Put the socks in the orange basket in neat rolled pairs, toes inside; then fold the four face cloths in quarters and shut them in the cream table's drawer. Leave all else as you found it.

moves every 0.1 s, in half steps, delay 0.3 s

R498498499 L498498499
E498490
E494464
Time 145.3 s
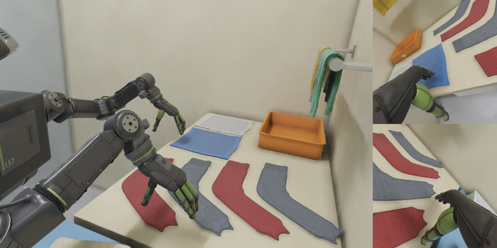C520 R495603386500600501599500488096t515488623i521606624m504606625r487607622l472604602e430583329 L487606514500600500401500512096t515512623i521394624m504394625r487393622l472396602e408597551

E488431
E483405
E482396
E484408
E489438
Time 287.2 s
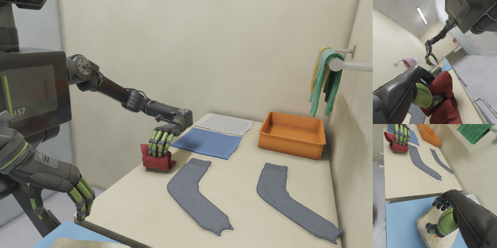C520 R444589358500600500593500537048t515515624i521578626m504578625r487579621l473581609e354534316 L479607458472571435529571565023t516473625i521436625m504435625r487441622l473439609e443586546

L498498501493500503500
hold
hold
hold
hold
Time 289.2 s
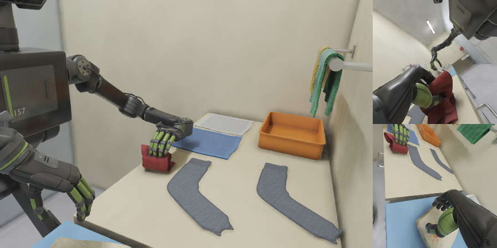C520 R444589358500600500593500537048t515515624i521578626m504578625r487579621l473581609e354534316 L479609459469562428525578557023t516473625i521436625m504435625r487441622l473439609e441590544

L500506504
L499504503
hold
hold
hold
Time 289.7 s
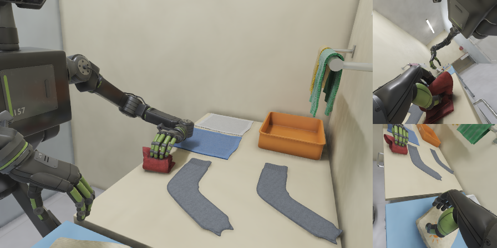C520 R444589358500600500593500537048t515515624i521578626m504578625r487579621l473581609e354533316 L480611461469563429525578557022t516473625i521436625m504435625r487441622l473439609e441590544

L497492497t499500500i500500501m500499501r500499500l499498500
L496488495t499504500i500495501m500495501r500492500l499492501
L496488495t500508499i500490500m500490500r501487500l499486500
L496490495t500508500i500490500m500490500r501490499l500486500
L497490497t500506500r500490499l501490499
L497492497
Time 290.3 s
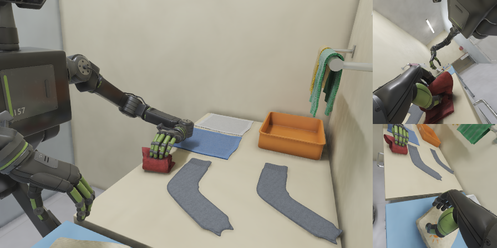C520 R444589358500600500593500537048t515515624i521578626m504578625r487579621l473581609e354533316 L480610460469563429526578557028t515475625i521432626m504432626r487436622l472434610e441589544

hold
L499496503502502499500
L504496511506502498500
L508494520511500496500
L510490524518498491500
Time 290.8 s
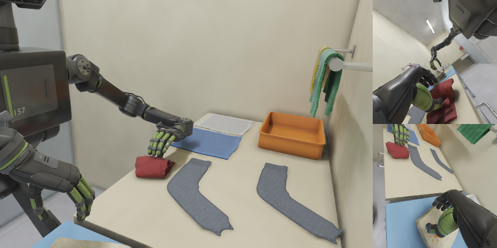C520 R444589358500600500593500537048t515515624i521578626m504578625r487579621l473581609e354533316 L479609459469563429526578558043t515483625i521424626m504424626r487423621l473421609e442589544

L507486523523500488500
L503484514525500488500
L500482504527500487500
L497480499529500486500
L497480497530500488500
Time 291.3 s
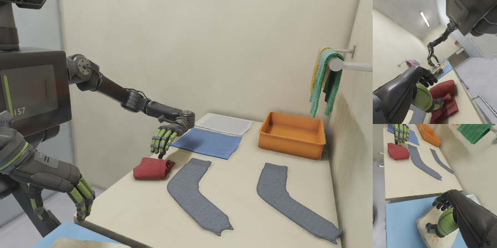C520 R444589358500600500593500537048t515515624i521578626m504578625r487579621l473581609e354533316 L482607465473575439531566568044t515483625i521424626m504424626r487423621l473421609e444582549

L496480495530498488500
L497478497529498486500
L495476498529500486500
L495476498527500487500
L497484497516500491500
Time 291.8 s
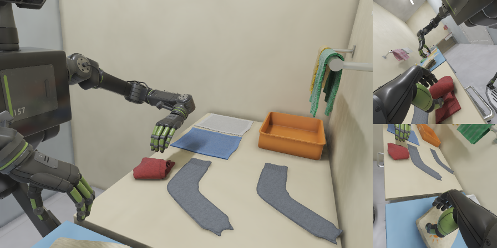C520 R444589358500600500593500537048t515515624i521578626m504578625r487579621l473581609e354533316 L482603465483591462537542583044t515483625i521424626m504424626r487423621l473421609e447573551

hold
hold
hold
L495498493502500499500t500505500i500495500m500495500r500495500l500496500
L493498483506498498500
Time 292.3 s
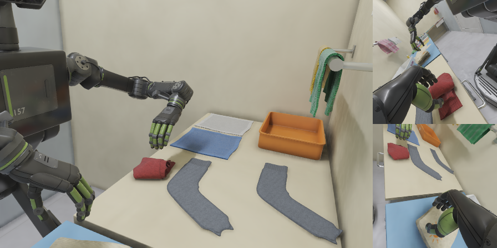C520 R444589358500600500593500537048t515515624i521578626m504578625r487579621l473581609e354533316 L482600465490597476539526588044t515483625i521424626m504424626r487423621l473421609e450570550

L488496470509494496500l500496500e514498488
L486496460513492495500
L484498455515492494500
L482498451517490493500
L484498455517490493500
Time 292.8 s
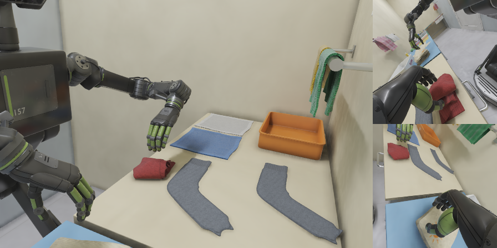C520 R444589358500600500593500537048t515515624i521578626m504578625r487579621l473581609e354534316 L480600459493598483537519591053t515487625i521419626m504419626r487418621l473416609e453571547

L484498461517490493500
L485500467517490493500
L486500471519492493500
L487506473519496493500
L488514475519500494500
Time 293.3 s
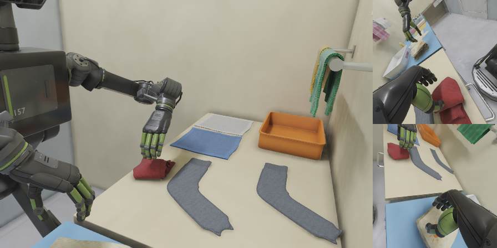C520 R444589358500600500593500537048t515515624i521578626m504578625r487579621l473581609e354534316 L477600448499600498529502596053t515487625i521419626m504419626r487418621l473416609e460573538

L490520480519500494500
L492526486519500494500
L495534493511500496500
L497540499
L499534503500500500500
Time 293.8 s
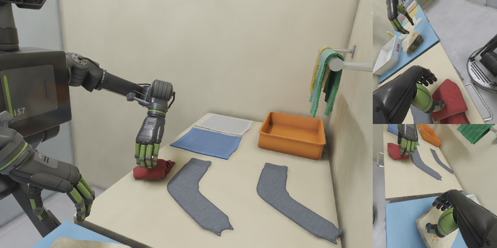C520 R444589358500600500593500537048t515515624i521578626m504578625r487579621l473581609e354534316 L474605443505598517527483595053t515487625i521419626m504419626r487418621l473416609e466574526

L499522503
L498510501
hold
hold
hold
